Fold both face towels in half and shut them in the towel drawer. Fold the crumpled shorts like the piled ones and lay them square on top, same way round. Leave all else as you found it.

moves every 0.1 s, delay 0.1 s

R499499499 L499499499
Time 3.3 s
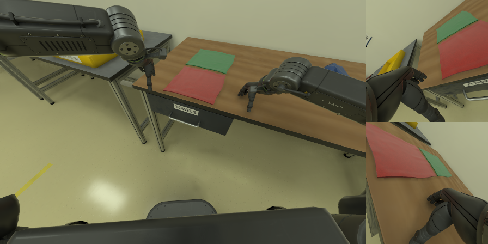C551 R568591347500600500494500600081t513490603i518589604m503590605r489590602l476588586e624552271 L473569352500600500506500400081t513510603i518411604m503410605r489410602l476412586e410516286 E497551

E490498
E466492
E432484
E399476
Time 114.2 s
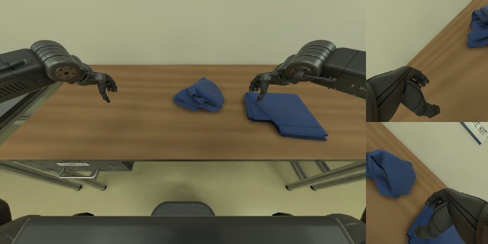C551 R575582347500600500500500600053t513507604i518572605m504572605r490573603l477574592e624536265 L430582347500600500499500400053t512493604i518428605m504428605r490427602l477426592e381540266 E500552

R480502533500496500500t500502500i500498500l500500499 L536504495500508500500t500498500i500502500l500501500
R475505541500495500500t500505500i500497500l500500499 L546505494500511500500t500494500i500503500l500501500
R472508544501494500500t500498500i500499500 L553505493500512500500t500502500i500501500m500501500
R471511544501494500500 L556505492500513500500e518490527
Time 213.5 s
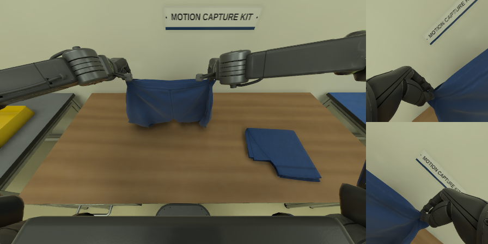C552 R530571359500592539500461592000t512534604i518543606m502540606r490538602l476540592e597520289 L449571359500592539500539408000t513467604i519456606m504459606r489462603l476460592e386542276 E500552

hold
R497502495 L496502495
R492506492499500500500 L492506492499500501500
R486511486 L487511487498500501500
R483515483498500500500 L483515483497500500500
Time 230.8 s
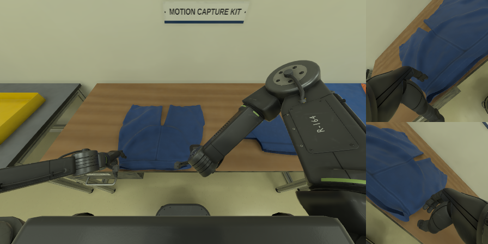C551 R515638303500599489500511599024t513522605i518557605m504559605r490558602l477560591e569548310 L430646299500598480500480402078t513506604i520417606m505413605r491466556l482467552e375561247 E500552

R539498530t500499500m500498500 L520483537505500500500t500488500m500512500e508503532
R542498536502500500500t500497500e552493481 L522482542506500500500t500487500i500506499m500512500e511501537
R542498538e558506476 L522483544506500501500t500487500i500510500m500512500
R540498540502500500500e557514473 L520485545507499500500t500487500i500510500m500512500
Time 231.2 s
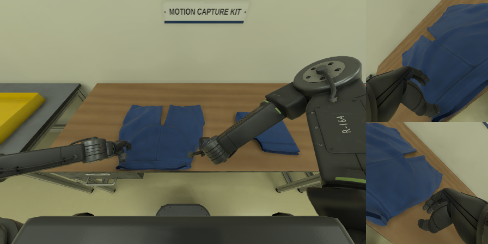C551 R527637313500600490500510600022t513522604i518557605m504557605r490557602l477559591e582544306 L435641311500599485500485401050t513490605i520427606m505429605r491466555l482467550e376562256 E500552

R539499540e551517472 L518488545507499500500t500490500i500511500m500512500
R537499541502500500500e544517473 L517491546506500500500t500498500i500505500m500502500
R535500541502500500500e534520476 L515495546505500500500t501493499i500506499m500504499l500500499
R532500542e528519479 L513498547504500500500t500499500i500503500m500502500
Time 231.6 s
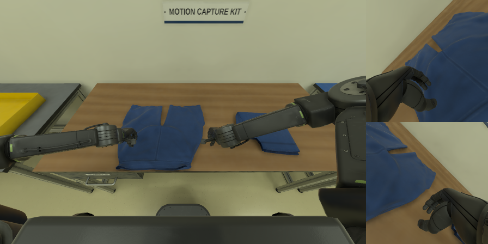C551 R539637327500600492500508600022t513522604i518557605m504556605r490557602l477559591e599548297 L441638327500600491500491400030t513481605i520438606m505439605r491466555l482467550e381562268 E500552

R530501543503500500500e520516485 L512500547504500500500t500496499i500504499m500503499
R528503544 L511502548t501485496i499509498m500509498r500500498l501500498
R526504546503500500500e505513495 L510503548503500500500t500499500i500501500m500501500r500500501l501500500e514503521
R523506548503501500500e498512501 L508505549503500500500t501491498i500504499m500504499r500500499l501500499e524506529
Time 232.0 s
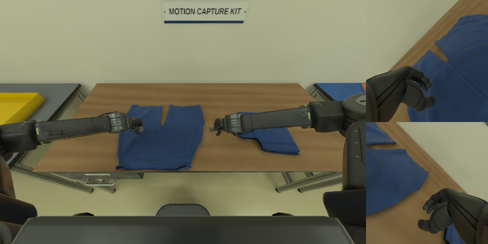C552 R549638341500600493500507600022t513522604i518557605m504556605r490557602l477559591e607553291 L445638343500600494500494400014t513472603i519445604m505445604r491466554l482467549e387563279 E500552

R521509549504501500500e492511507 L507507549503500500500t499508502i501497501m500497501r500500501l500500501e526505529
R518511551 L506509550503500500500
R516512552504500500500 L504510551504500500500m500498501
R513511550 L502512548
